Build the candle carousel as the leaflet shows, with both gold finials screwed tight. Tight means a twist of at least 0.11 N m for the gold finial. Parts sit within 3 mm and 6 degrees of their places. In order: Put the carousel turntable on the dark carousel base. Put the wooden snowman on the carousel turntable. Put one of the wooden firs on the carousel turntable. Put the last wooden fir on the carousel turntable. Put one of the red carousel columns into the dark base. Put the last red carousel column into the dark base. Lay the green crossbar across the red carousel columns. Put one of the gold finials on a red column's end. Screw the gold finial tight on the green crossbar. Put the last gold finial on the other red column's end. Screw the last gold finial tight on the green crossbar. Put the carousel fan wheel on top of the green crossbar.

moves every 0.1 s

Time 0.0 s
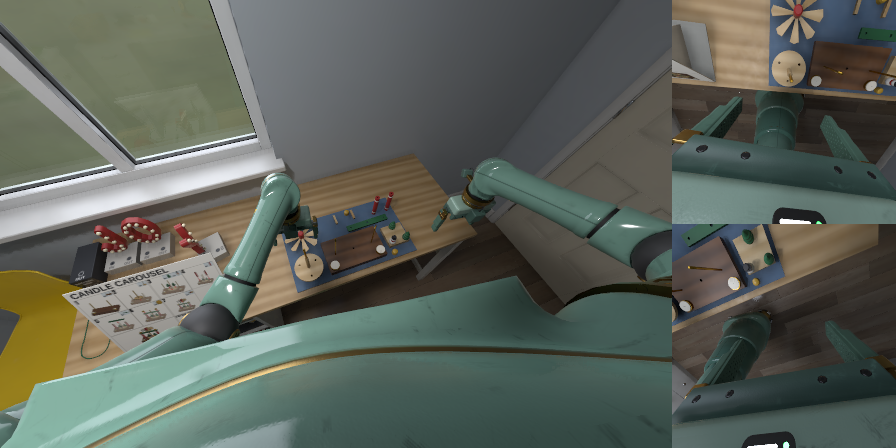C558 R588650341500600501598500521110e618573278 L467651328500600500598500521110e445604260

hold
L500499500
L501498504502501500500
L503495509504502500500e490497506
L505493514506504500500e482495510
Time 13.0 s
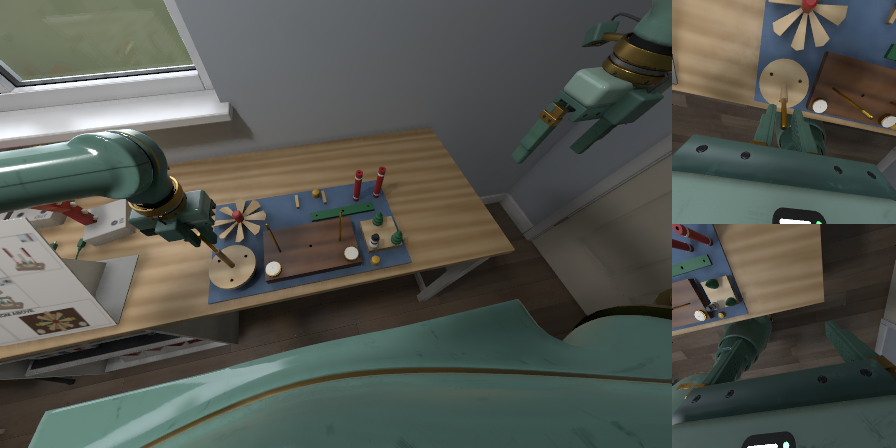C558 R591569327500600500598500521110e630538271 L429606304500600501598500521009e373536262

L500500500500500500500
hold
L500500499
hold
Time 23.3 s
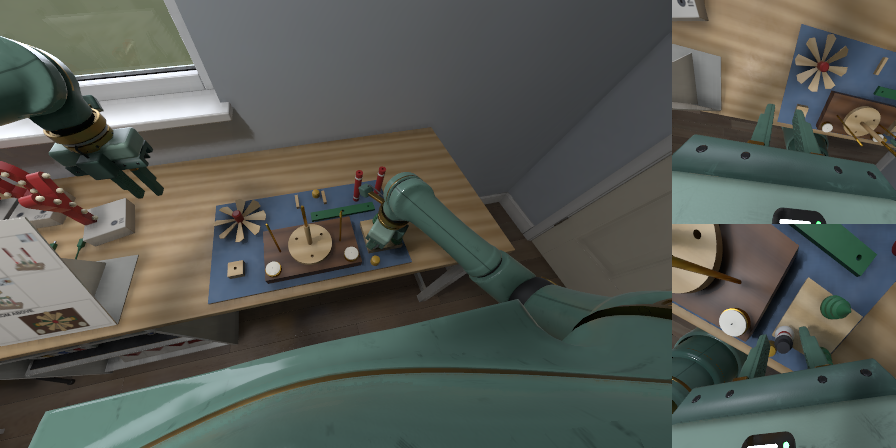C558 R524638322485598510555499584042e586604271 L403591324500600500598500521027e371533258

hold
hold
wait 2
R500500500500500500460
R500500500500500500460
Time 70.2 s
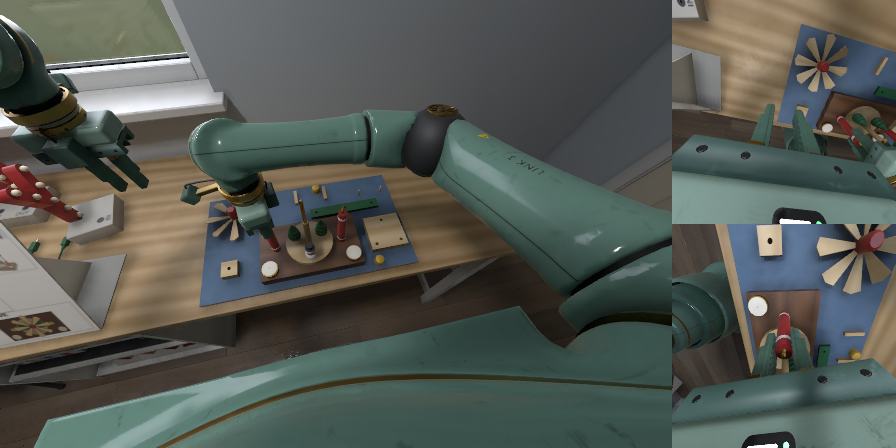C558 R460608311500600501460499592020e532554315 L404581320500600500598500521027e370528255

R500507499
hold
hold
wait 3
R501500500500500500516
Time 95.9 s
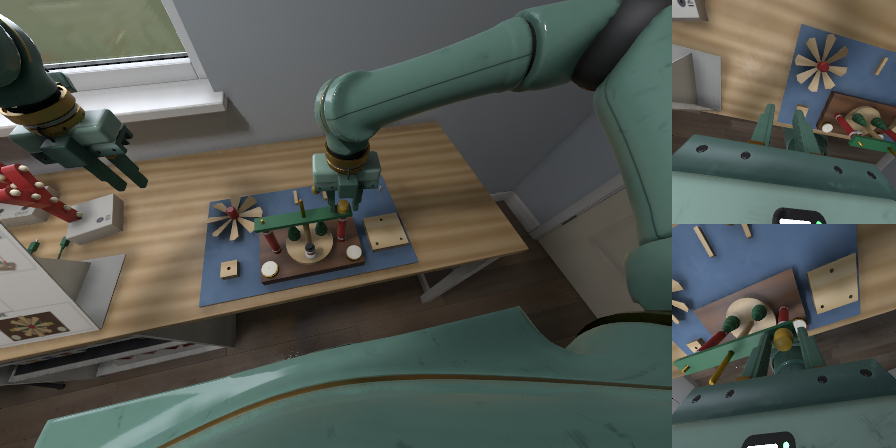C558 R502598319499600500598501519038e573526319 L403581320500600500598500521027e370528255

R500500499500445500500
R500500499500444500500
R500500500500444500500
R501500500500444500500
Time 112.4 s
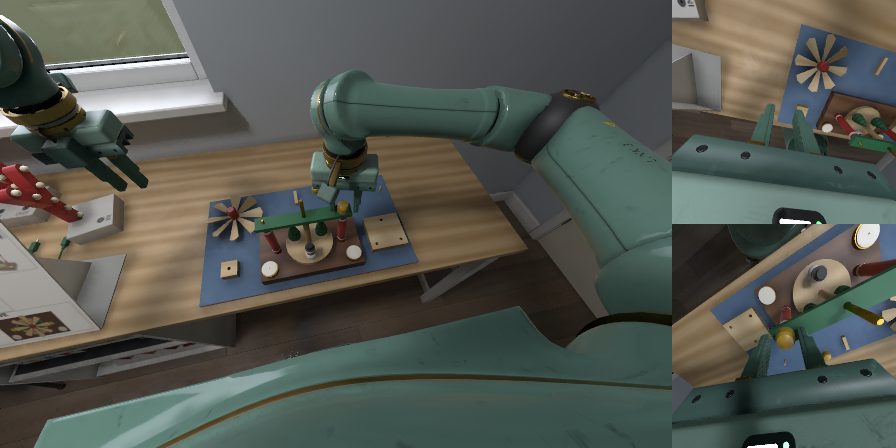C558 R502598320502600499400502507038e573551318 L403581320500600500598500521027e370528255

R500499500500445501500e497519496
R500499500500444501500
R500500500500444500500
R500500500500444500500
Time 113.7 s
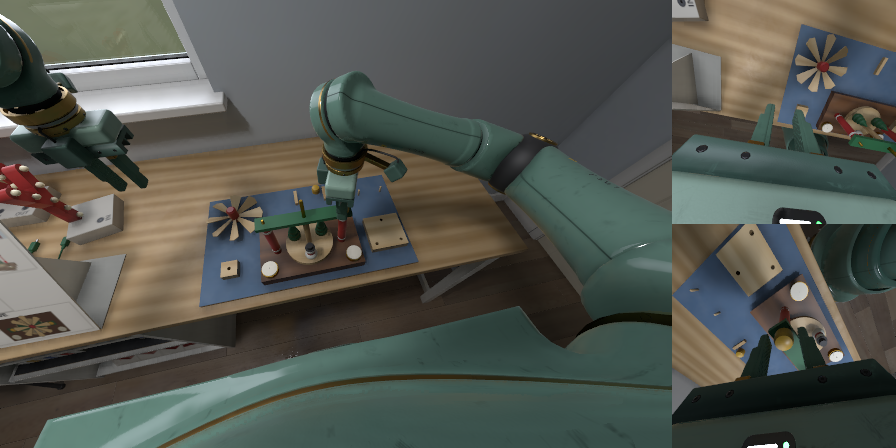C558 R502598320501600502484502401038e571564315 L403581320500600500598500521027e370528255

hold
hold
hold
R500500500500505500500
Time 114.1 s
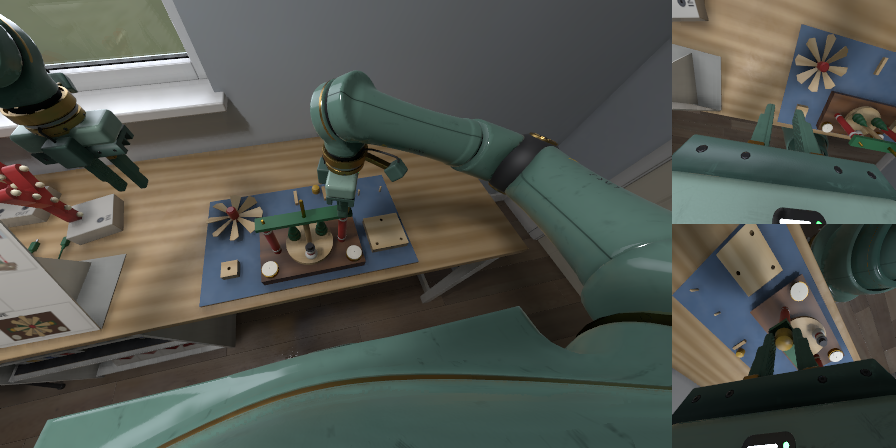C558 R502598320501600502484502401025e571564315 L403581320500600500598500521027e370528255

R500500500500514500500
R500500500500528500500
R501500500500543500500
R501500500500552500500e505485504
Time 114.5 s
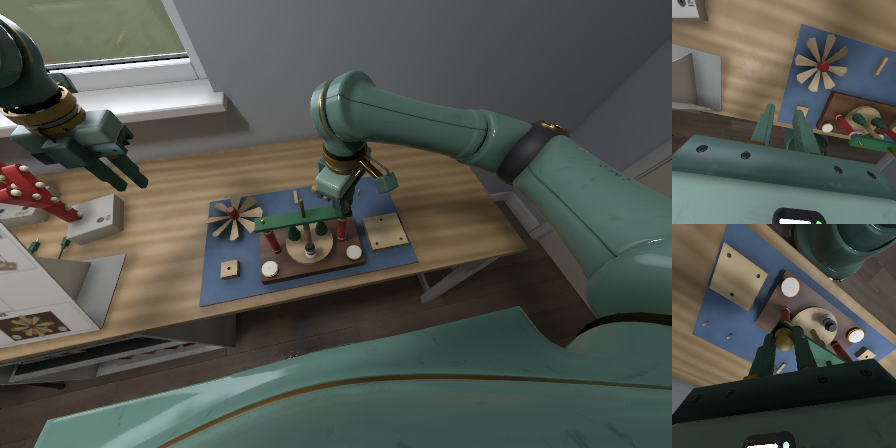C558 R502598320501600501440501420025e572560317 L403581320500600500598500521027e370528256

R501500500500556500500
R501500500500557500500
R501500500500557499500e503484504
R501500500500556499500
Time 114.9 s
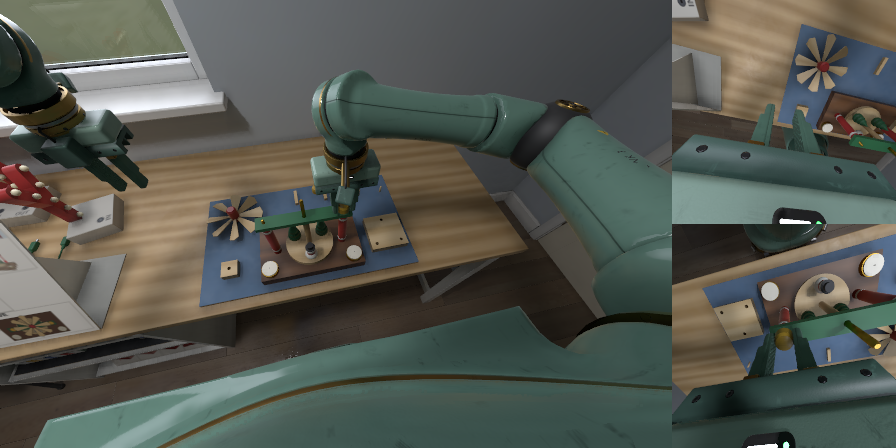C558 R502598319500600500401500490025e574553318 L403581320500600500598500521027e370528255

R501499500500556499500
R501499500500556499500
R501499500500557499500
R501499500499556500500e503486501
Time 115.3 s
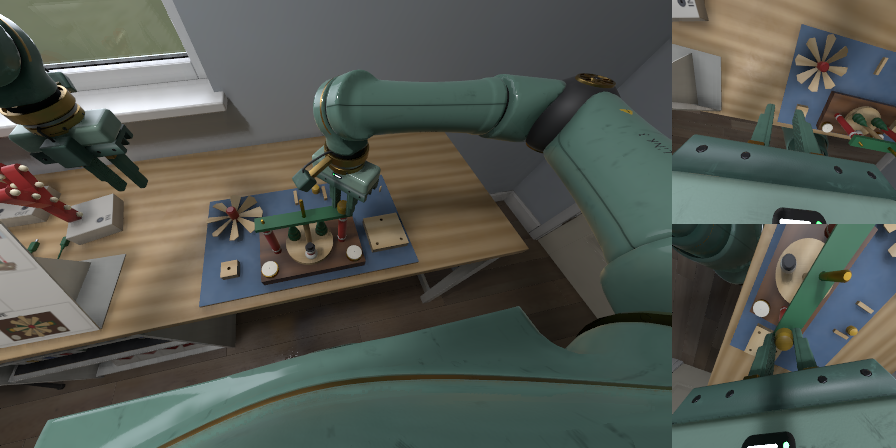C558 R501598319499600499425500566025e575546319 L403580320500600500598500521027e370528255

R501499500499556500500
R502499500499556499500
R502499500499556499500
R502499500499556499500
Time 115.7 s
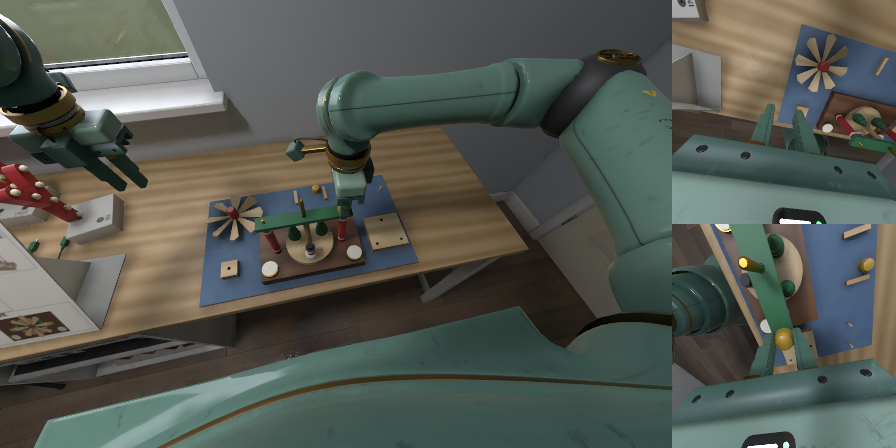C558 R502598319497600500497500600025e576540319 L403581320500600500598500521027e371528255

R501499500499556499500e500487500
R501499499499557500500
R500499500500556500500
R500499500500557500500
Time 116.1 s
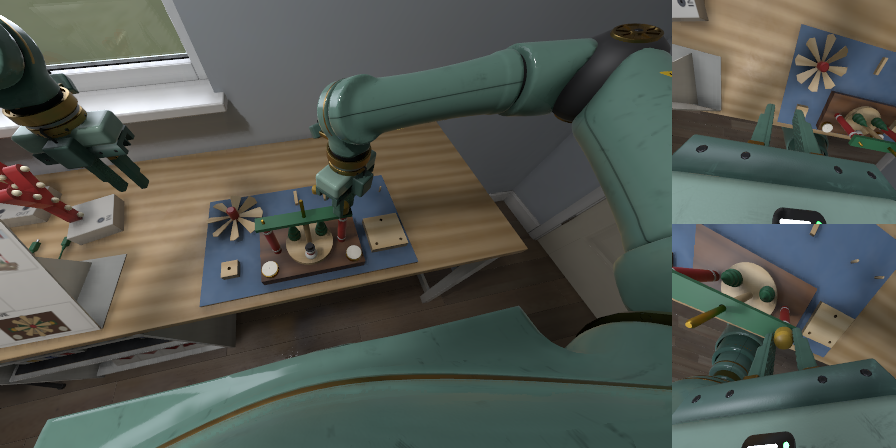C558 R502599320498600501571501571026e575534320 L403581320500600500598500521027e370528256

R500499500500557500500
R500499500499557501500
R501499500499556501500
R501499500500557500500
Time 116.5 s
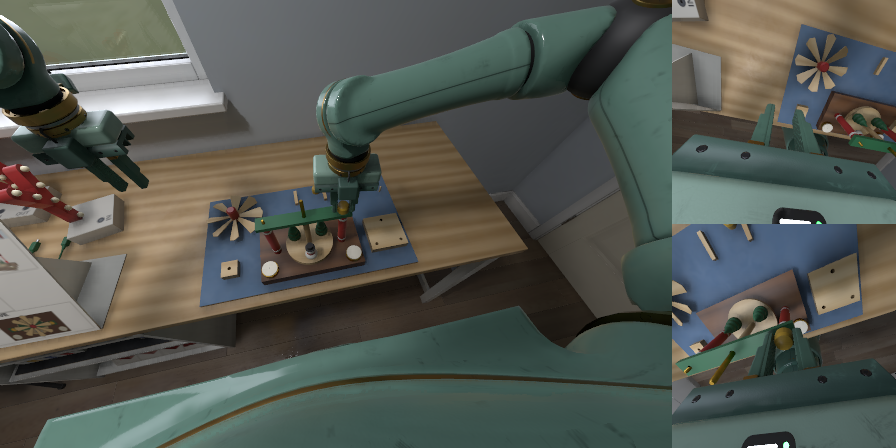C558 R502599320498600503600502496025e573527319 L403581320500600500598500521027e370528255

R501499500500557500500
R501499500500549501500e497490499
R500499499500537501500
R500499499500522501500
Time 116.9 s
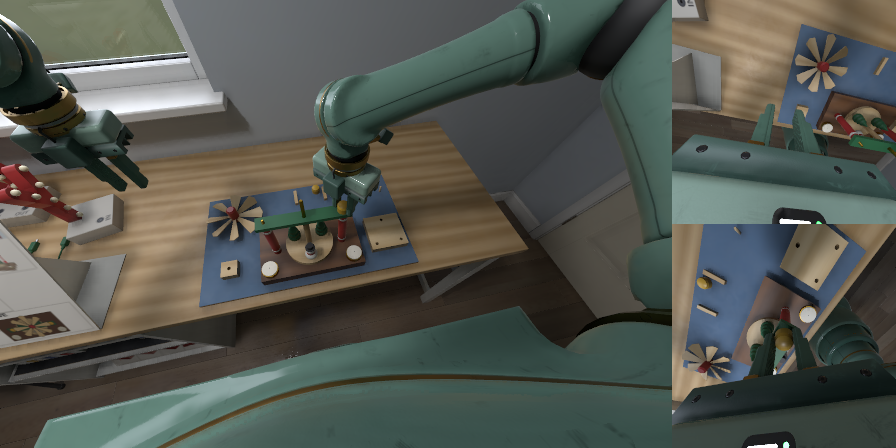C558 R502598319500600503578502438025e571521319 L403581320500600500598500521027e370528255

R500499499500510501500
hold
R500499500500501500500
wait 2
R500499500500500500513
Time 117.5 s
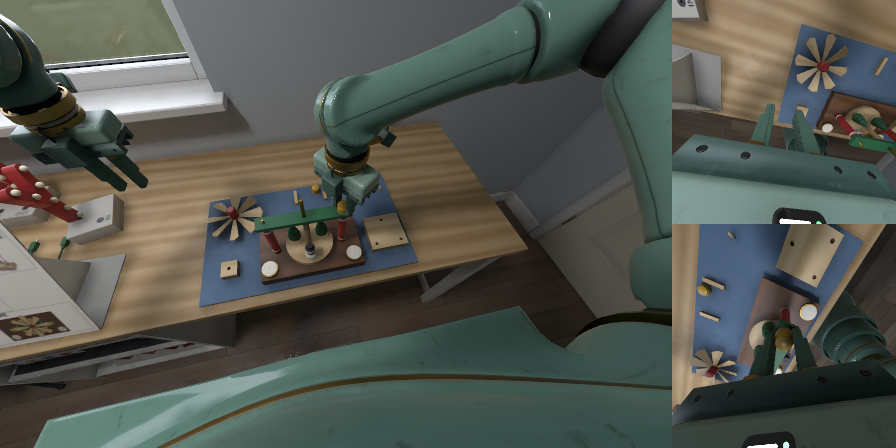C558 R502598320499600503575502434025e571521319 L403581320500600500598500521027e370528255

hold
hold
hold
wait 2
R500492499500500500504
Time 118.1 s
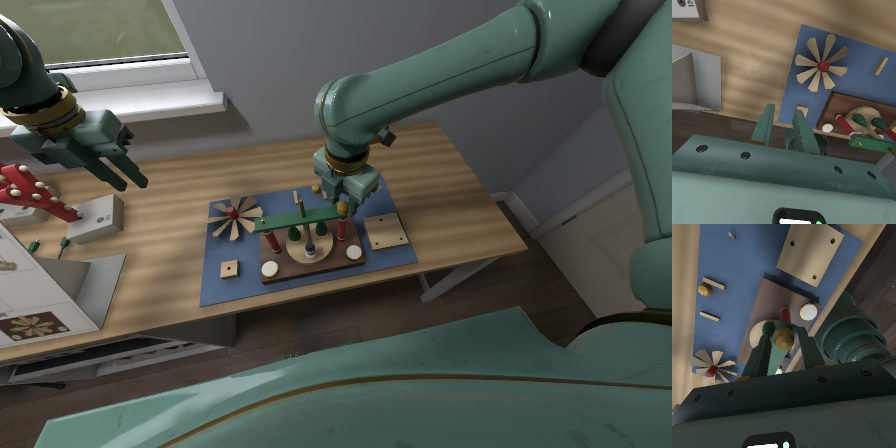C558 R502598320500600503575502434038e571521319 L403581320500600500598500521027e370528255

R500484499
R500481503501495500500
R499484509502488499500
R496490520503480498500
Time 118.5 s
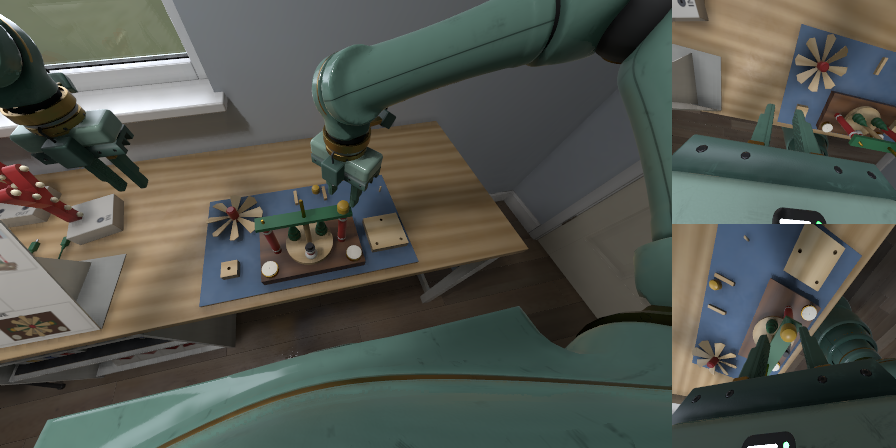C558 R501591323500600505583503444042e572517318 L403581320500600500598500521027e370528255

R493496529503473497500
R491505534504468497500
R490512537506466498500
R488518536507464499500
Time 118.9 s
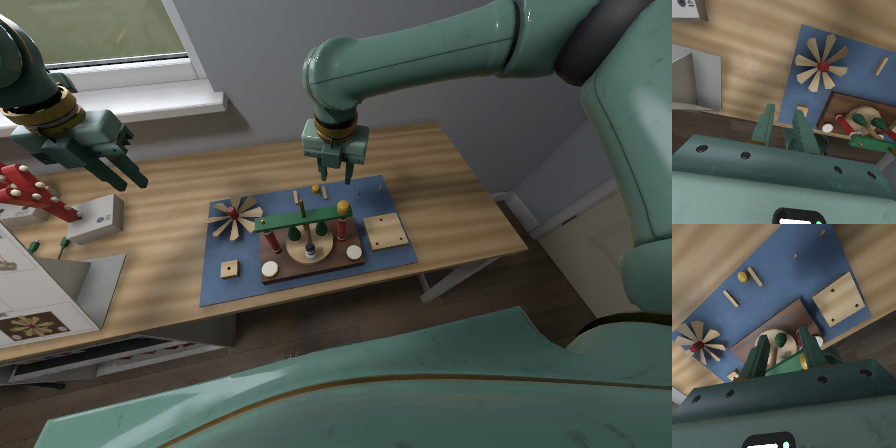C558 R498593335501599510598501481042e568523320 L403581320500600500598500521027e370528255

R487520535507464500500
R486523533507464501500
R485524531507464501500
R485526530506464502500
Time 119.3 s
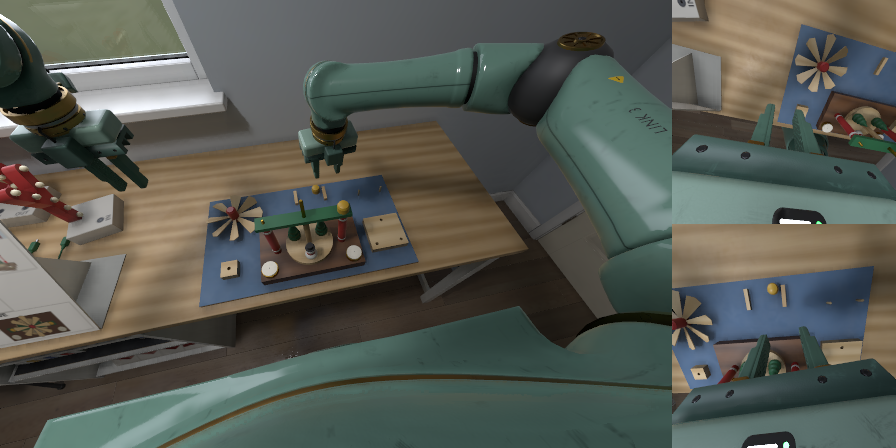C558 R491603351492598517592500540042e565536321 L403581320500600500598500521027e370528255

R485527528506464503500
R485529526506464504500
R485530524506464505500
R486532521505465506500
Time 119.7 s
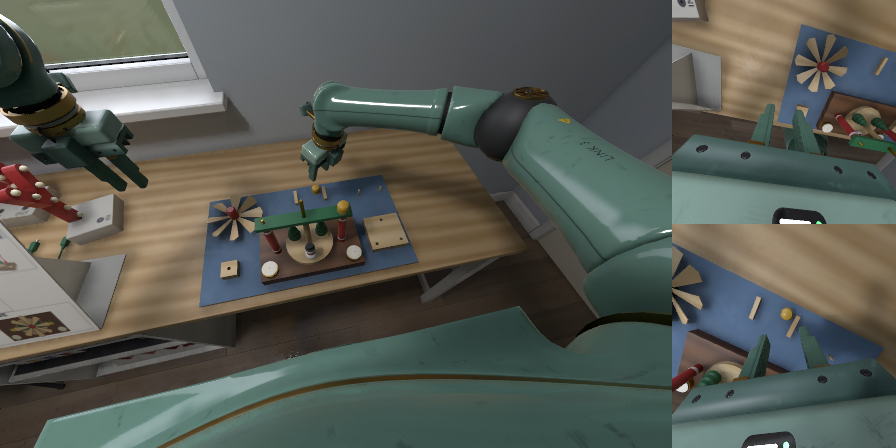C558 R485616362478596516559500581042e561550320 L403581320500600500598500521027e370528255

R488534517505466506500
R492531510504471505500
R495526504503478504500
R497518501502488502500
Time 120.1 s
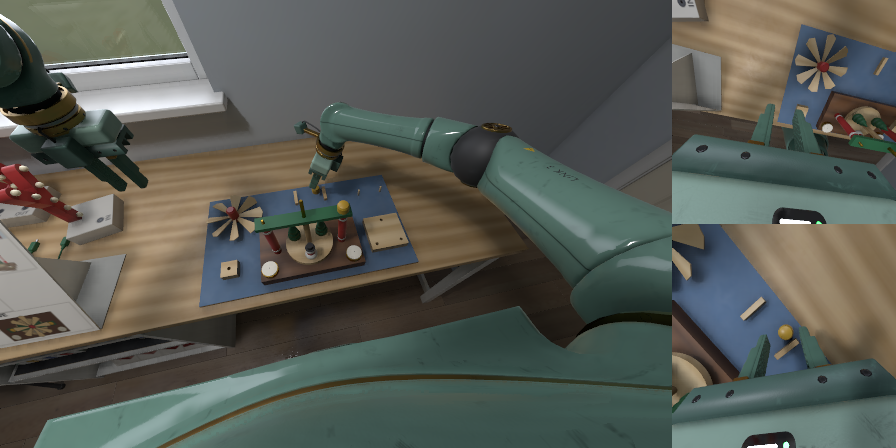C558 R481628366468594508524500597042e556561317 L403581320500600500598500521027e370528255

R499511500501496501500
R500504500
hold
hold
hold
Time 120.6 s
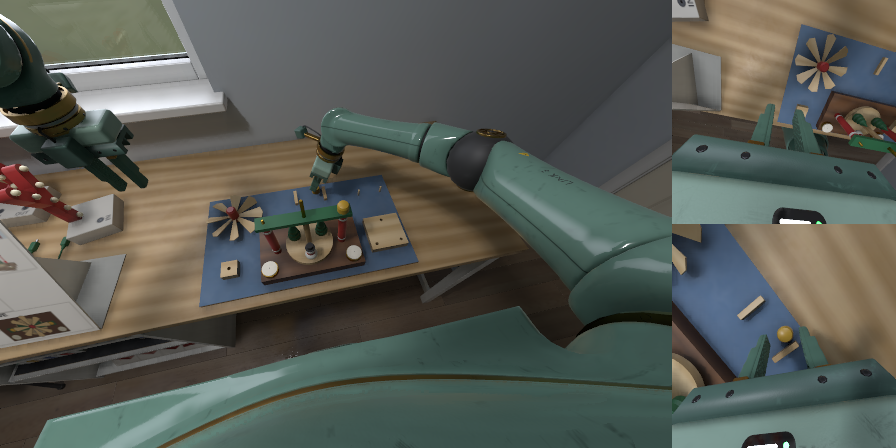C558 R481630366467594508523499597042e555563317 L403581320500600500598500521027e370528255

hold
R499506500
R498513500
R498516500
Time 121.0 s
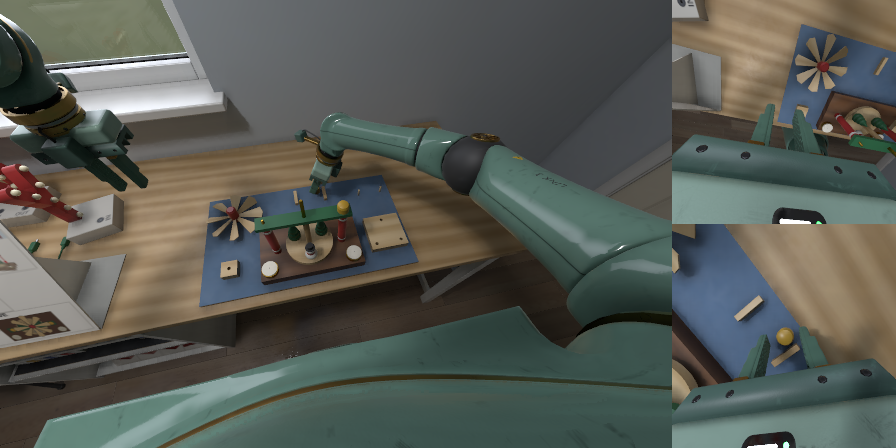C558 R481634366467594508523499597042e553565316 L403581320500600500598500521027e370528255

R500515500
R500512499
R500508500
hold
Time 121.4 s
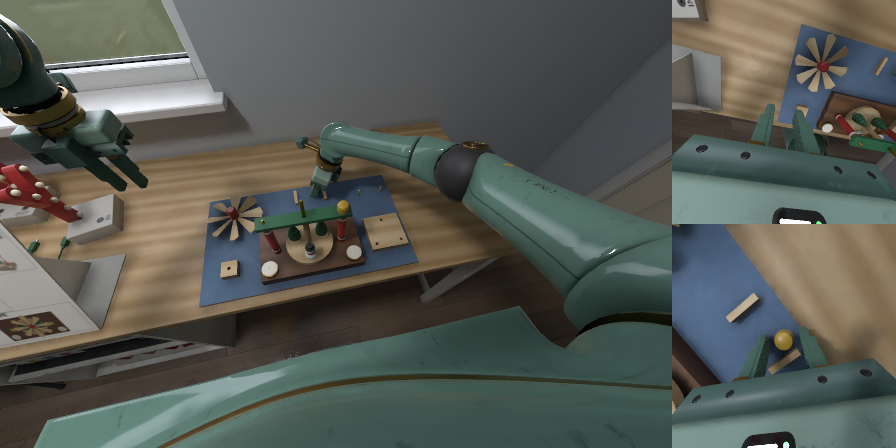C558 R481639366467594508523500597042e551567315 L403581320500600500598500521027e370528255

hold
hold
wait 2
R500500499500500500460
R500500499500500500460
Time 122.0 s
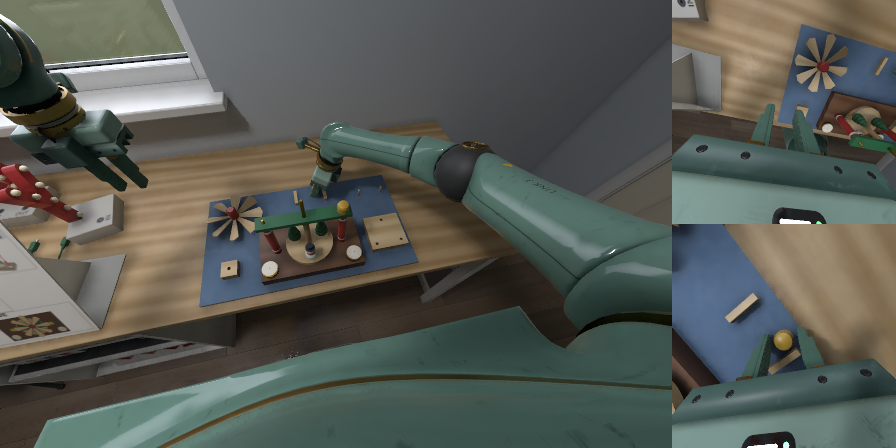C558 R480639366467594508523499597025e551567315 L403581320500600500598500521027e370528255

R501500500500500500475
hold
hold
R500499499
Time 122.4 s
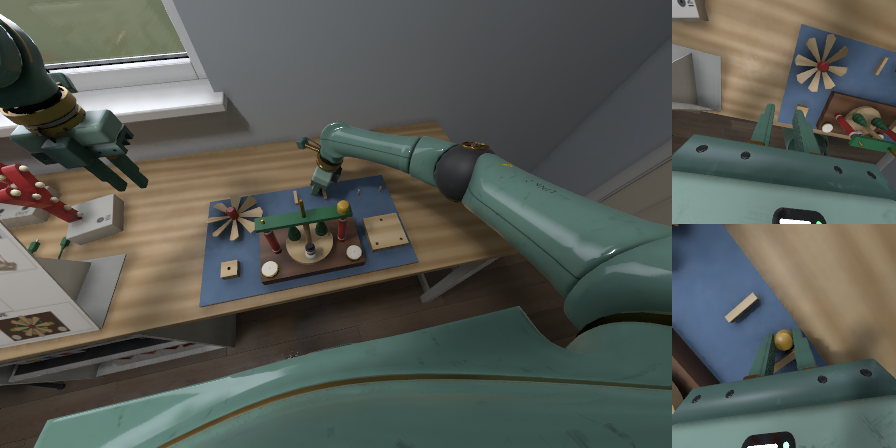C558 R481639366467594508523500597025e551568315 L403581320500600500598500521027e370528255

hold
hold
hold
R500491500
R500480499
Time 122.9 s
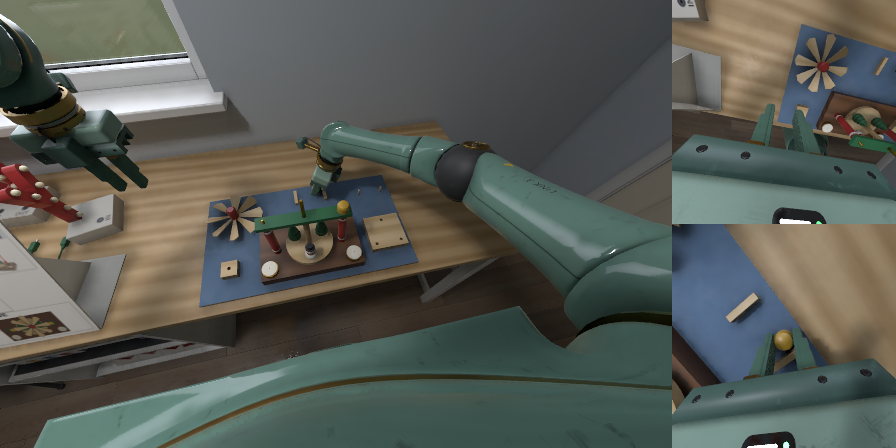C558 R481637366467594508523499597025e551567315 L403581320500600500598500521027e370528255

R498469494e514483507
R495462487499499501500e516479508
R492458478499494500500
R490457471499488500500
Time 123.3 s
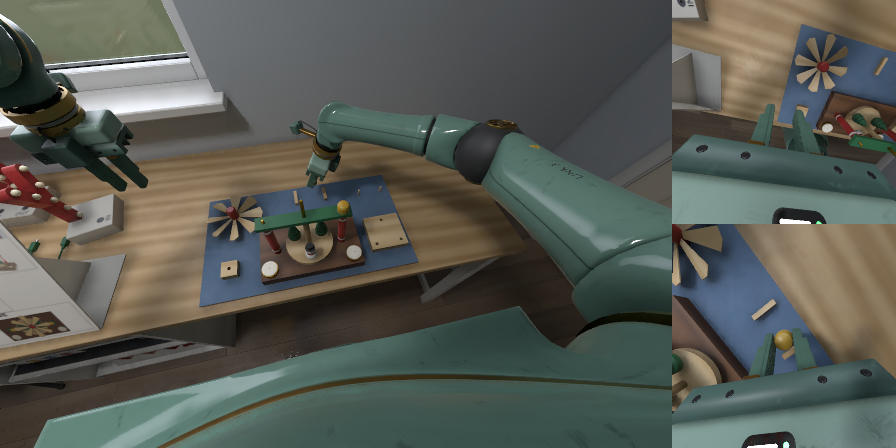C558 R479623361466594508520499598025e558559318 L403581320500600500598500521027e370528255

R487458465499485500500
R485461461499485500500
R484465458499485500500
R483468456499484500500
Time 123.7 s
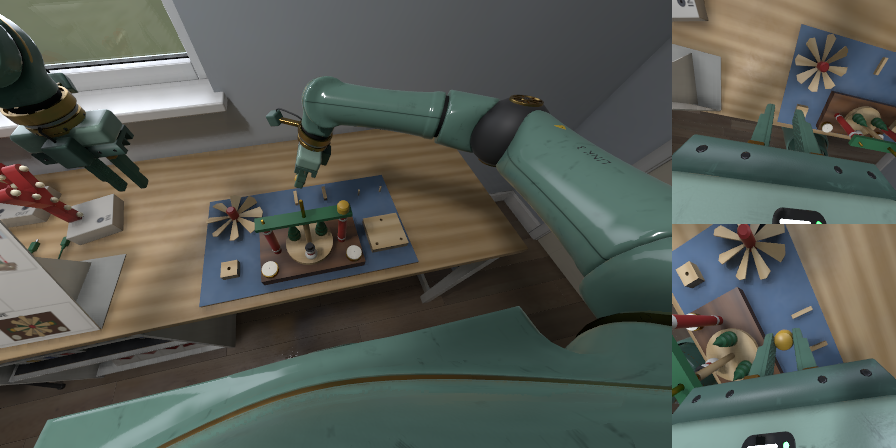C558 R473606346466594500499499600025e560552320 L403581320500600500598500521027e370528255

R482472454499484500500
R481474452499484500500
R481477451499485500500
R481479452499485500500
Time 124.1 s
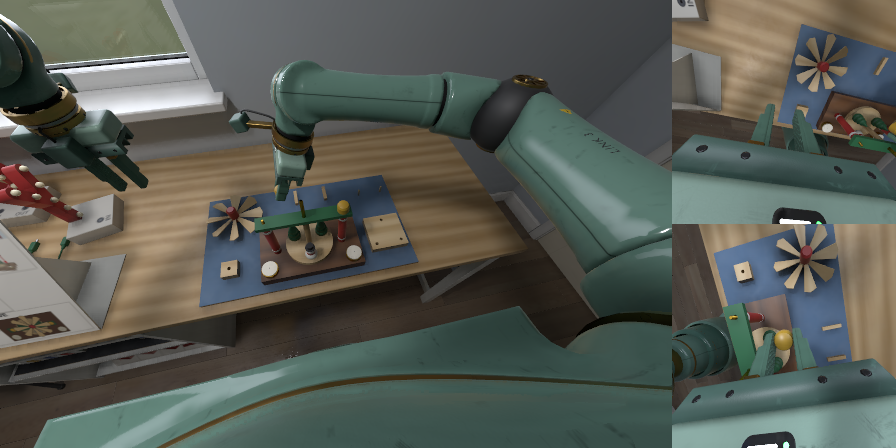C558 R466596326467594493477499597025e556546321 L403581320500600500598500521027e370528255

R484485458500487500500
R487490466500490500500
R492496477499493500500
R495500486499496500500
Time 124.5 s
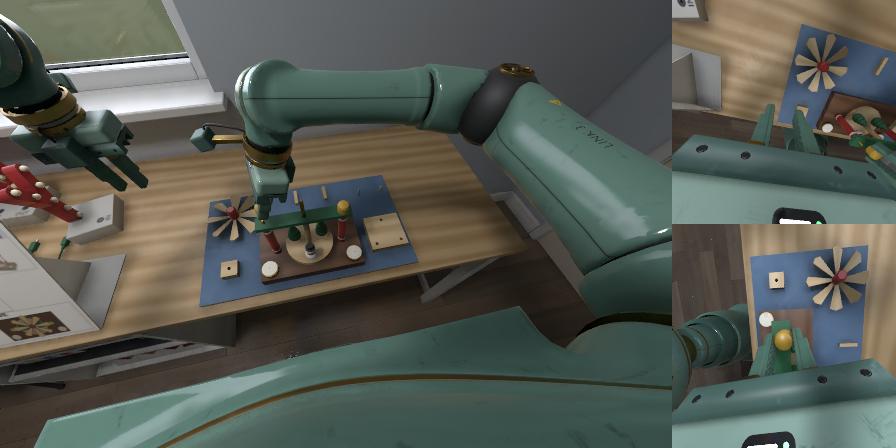C558 R460591312469594488462499593025e550544321 L403581320500600500598500521027e370528255

R498504493
R499506498
R500505499
hold
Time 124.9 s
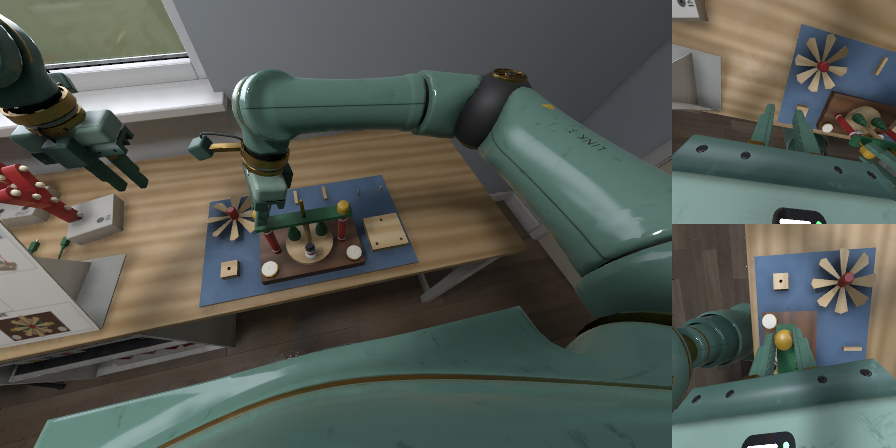C558 R459593310469594487461500592025e549545321 L403581320500600500598500521027e370528255

hold
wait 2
R500502500
R499505500501500500500
R499505500
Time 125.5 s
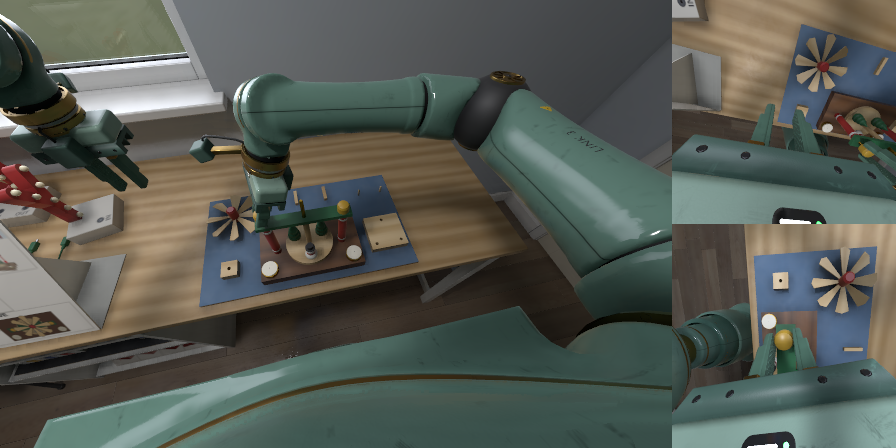C558 R459595310469594487461500592025e549546320 L403581320500600500598500521027e370528255

R500504500
R500504499
R500504499
R500505500
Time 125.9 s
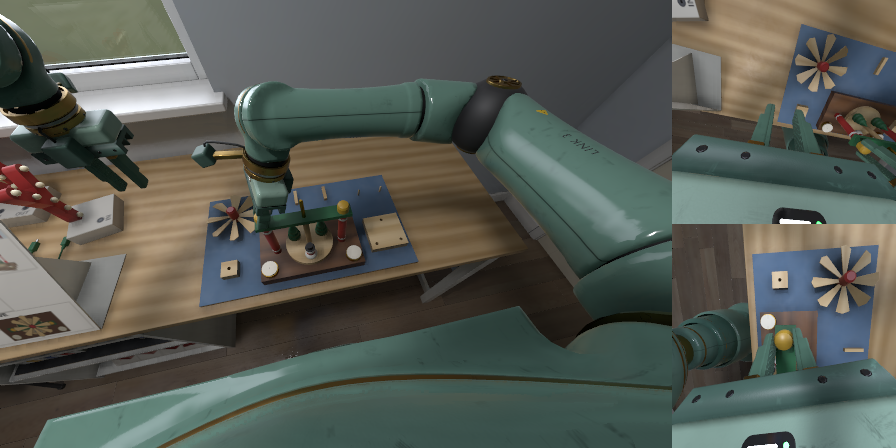C558 R459597310469594488461499592025e549547320 L403581320500600500598500521027e370528255

R500504500
hold
hold
hold
hold
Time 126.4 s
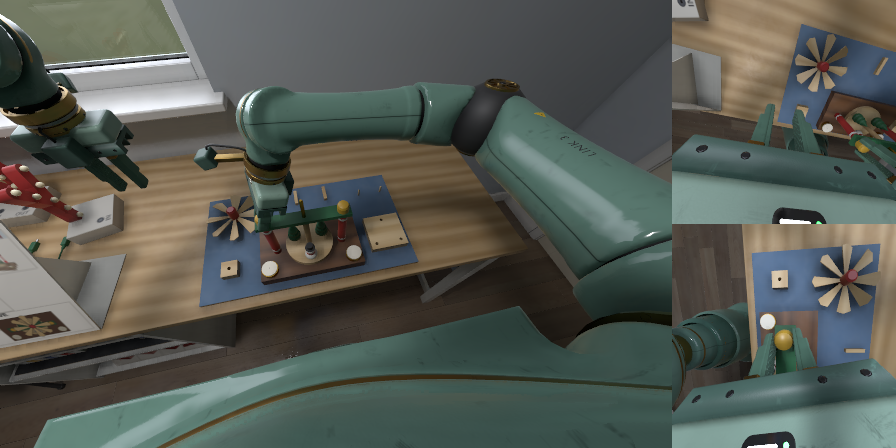C558 R459597310469594488461499592025e549548320 L403581320500600500598500521027e370528255

hold
R500500500500500500513
hold
hold
hold
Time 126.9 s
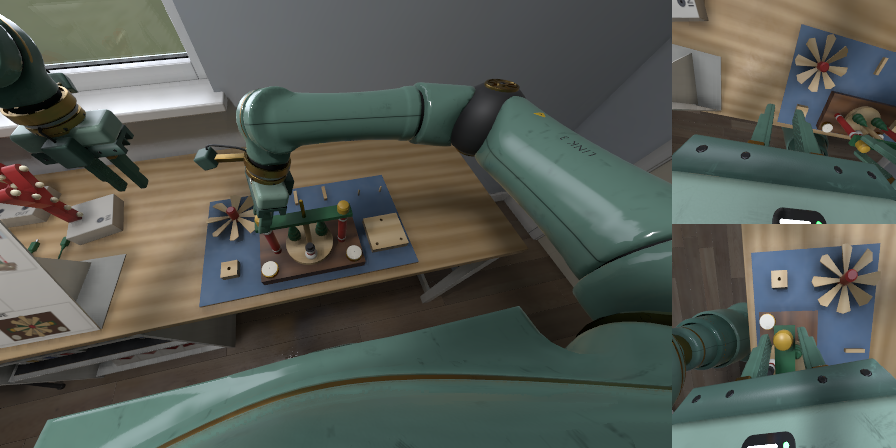C558 R459598310469594487461499592038e549548320 L403581320500600500598500521027e370528255

R500499499502500497500
R501500500504500492500
R501501500505500487500
R501501500506500485500
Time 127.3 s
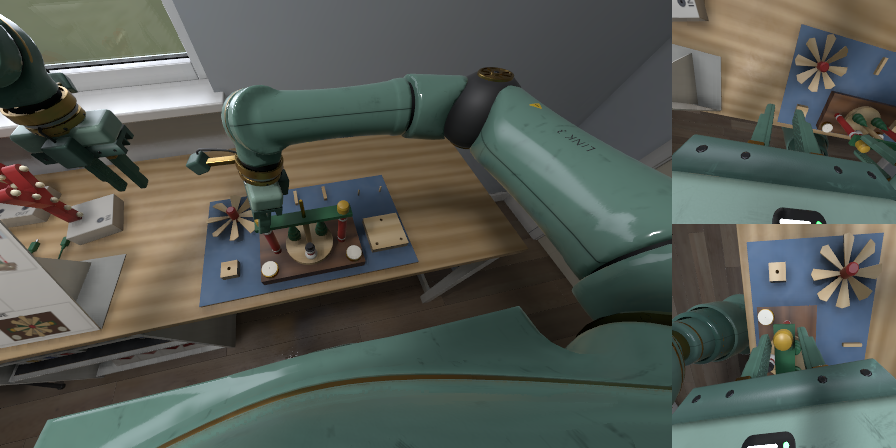C558 R459598310479597492461499592038e544543320 L403581320500600500598500521027e370528255

R500500501507500485500
R501499501507500486500
R501499500505500489500
hold
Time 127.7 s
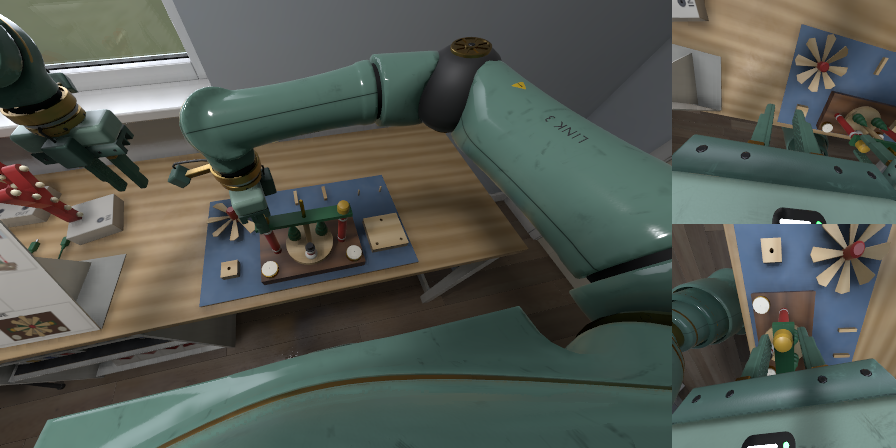C558 R460598311498600501461499592038e533536318 L403581320500600500598500521027e370528255

hold
hold
hold
R500499499500498500500
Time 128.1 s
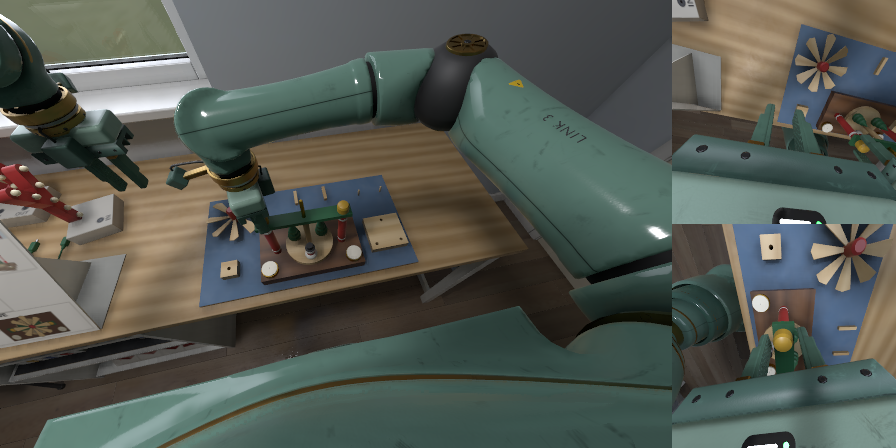C558 R460598311499600501461499592038e532536317 L403581320500600500598500521027e370528255

R500500499500491500500
R500500500500481500500
R500500500500465500500
R500500499500453500500
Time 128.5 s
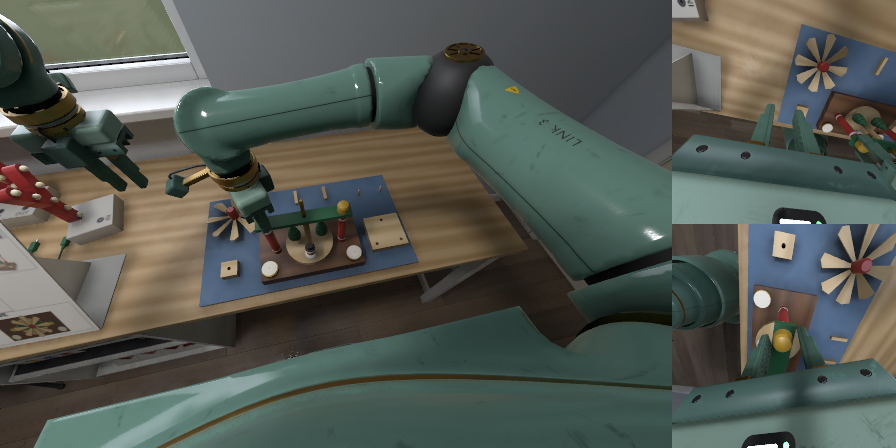C558 R460598311500600501436499577038e532538317 L403581320500600500598500521027e370528255

R500500499500448500500
R501499499500447500500
R501499499500446500500
R500500500500446500500
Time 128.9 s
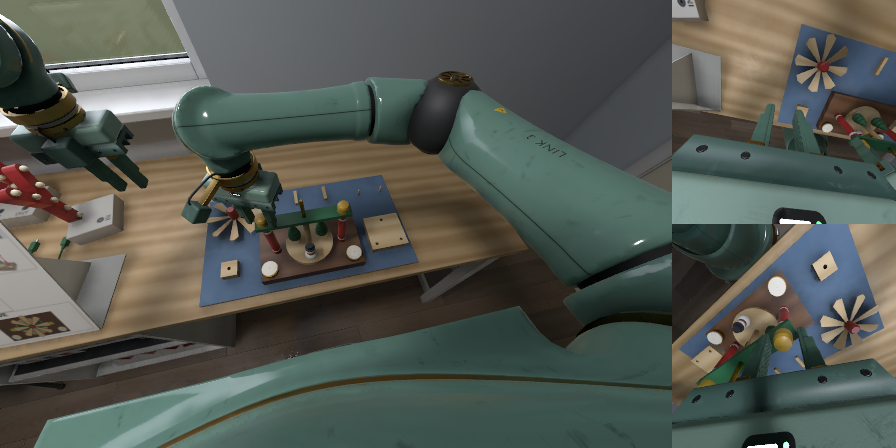C558 R460598311500600500401500510038e532545317 L403581320500600500598500521027e370528255

R500500500500446500500
R500500499500447501500
R500500499500447501500
R501500499500446500500
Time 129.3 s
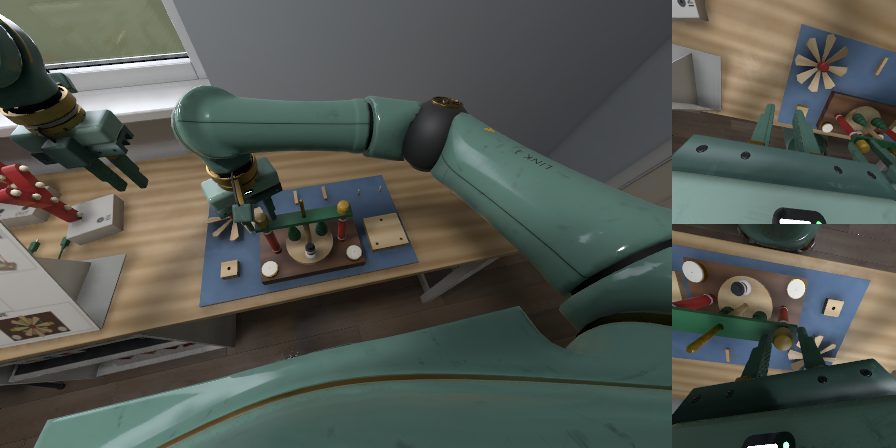C558 R460598311500600500423500436038e532552316 L403581320500600500598500521027e370528255

R501500499500447500500
R500500500500446500500
R500499500500447501500e497518493
R500499499500447501500
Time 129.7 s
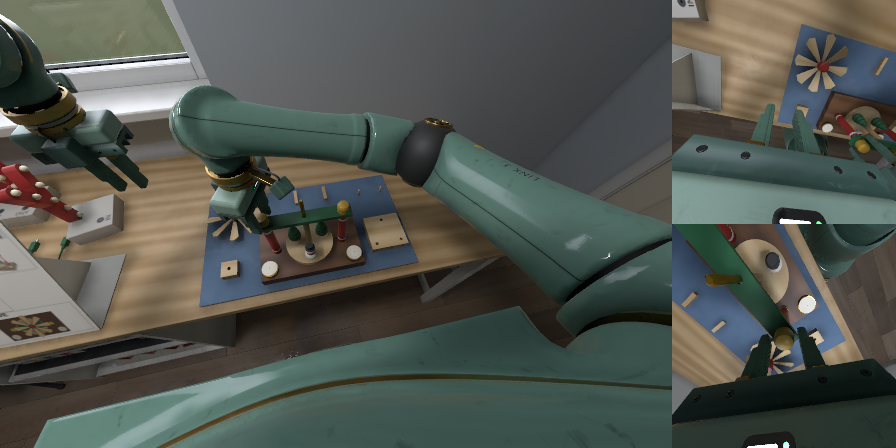C558 R460598311500600500491500400038e531558313 L403581320500600500598500521027e370528255

R500500499500446500500
R501500499500448500500
R501500500500459500500
R500500500500472500500e496510495
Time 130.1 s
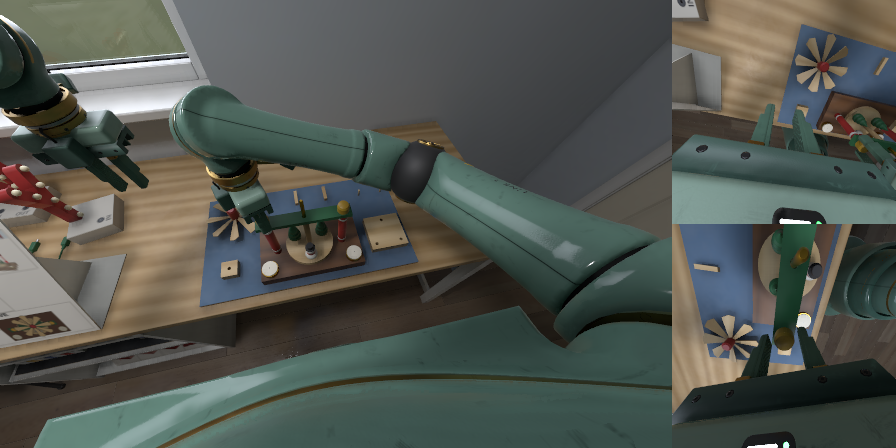C558 R460598311500600500558500419038e529564311 L403581320500600500598500521027e370528255

R500500499500486500500
hold
hold
R501499500500500500500
hold
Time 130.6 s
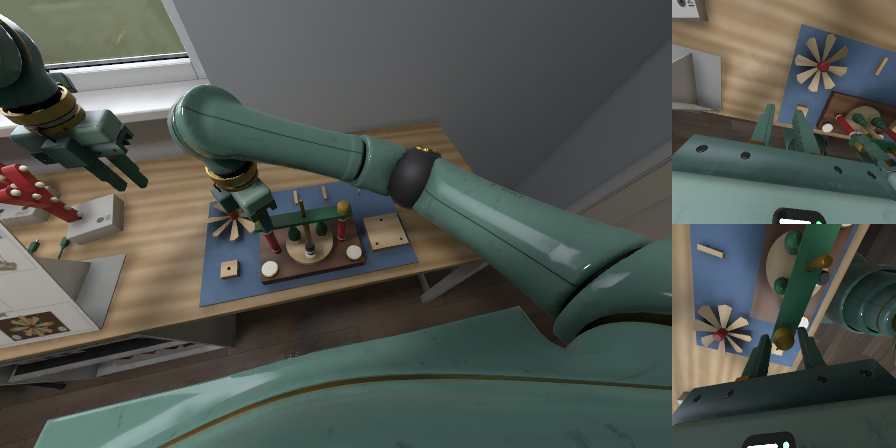C558 R460598311500600500568500427038e529565310 L403581320500600500598500521027e370528255

R500500500
hold
hold
R500499499500500500462
hold
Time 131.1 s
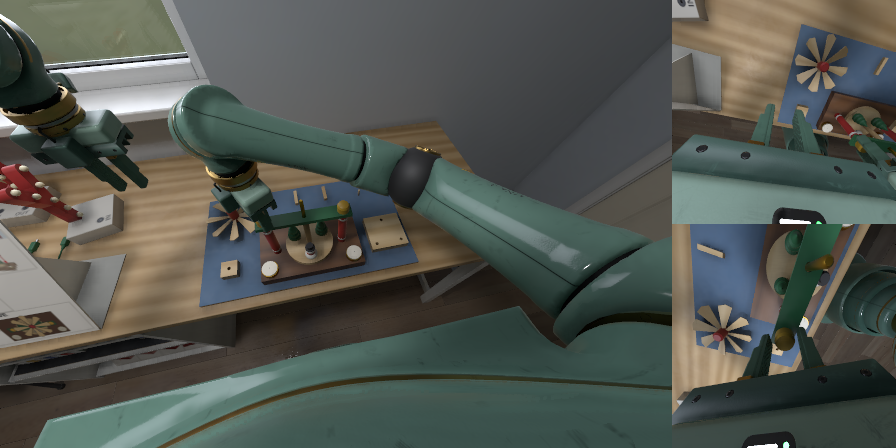C558 R460598311500600500568500427025e529565310 L403581320500600500598500521027e370528255

hold
hold
R501499500500502500500
R501499500500510500500
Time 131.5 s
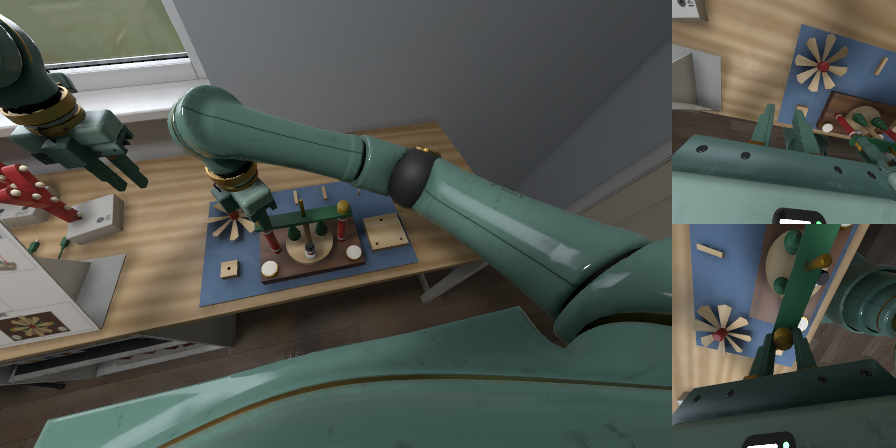C558 R460598311500600500567500426025e529565310 L403581320500600500598500521027e370528255

R501499500500522500500
R501499500500538499500
R502500500500552499500e505486507
R502500499500560500500
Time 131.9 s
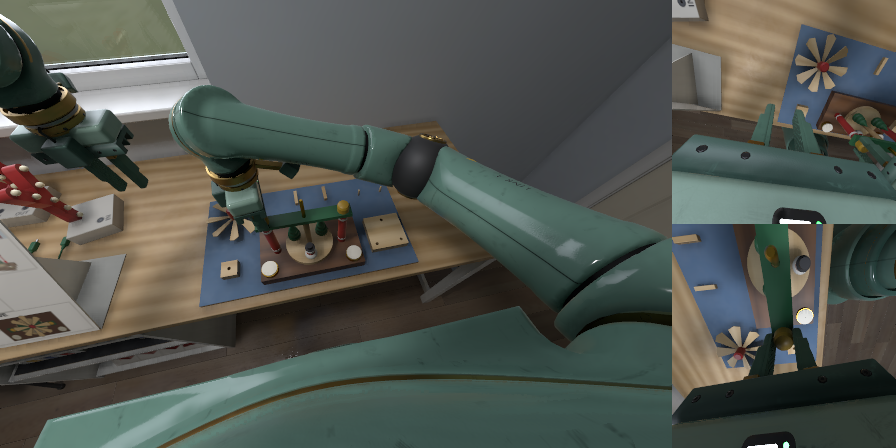C558 R460598311500600500533500406025e530561312 L403581320500600500598500521027e370528255

R502500499500561500500
R501500499500561499500
R501500499499561499500
R501500499499560500500e503485505
